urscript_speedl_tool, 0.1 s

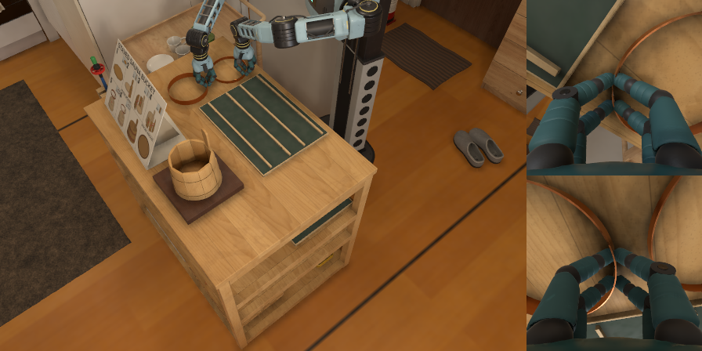R -305 1308 1397, 0 100 0, 92 0 39, 0, tips 18 -5 130, 19 6 131, -19 6 130, -19 -5 130. L -137 1314 1465, 1 100 0, -98 1 21, 0, tips 18 5 130, 19 -6 130, -19 -6 130, -19 6 130. Base. Camera 1328, -4 82 57, 100 5 0

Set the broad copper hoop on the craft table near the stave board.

speedl(in_tool([0.000, 0.000, 0.000, 0.00, 0.00, 0.00]), a=5) # right
rq_move(255) # right
set_thumb([0.000, 0.000, 0.000]) # right
set_index([0.000, 0.000, 0.000]) # right
set_middle([0.000, 0.000, 0.000]) # right
set_ring([0.000, 0.000, 0.000]) # right
speedl(in_tool([-0.002, -0.020, -0.079, -0.47, 0.02, 0.00]), a=5) # left
rq_move(255) # left
set_thumb([0.000, 0.000, 0.000]) # left
set_index([0.000, 0.000, 0.000]) # left
set_middle([0.000, 0.000, 0.000]) # left
set_ring([0.000, 0.000, 0.000]) # left
set_base([0.000, 0.000, 0.00])
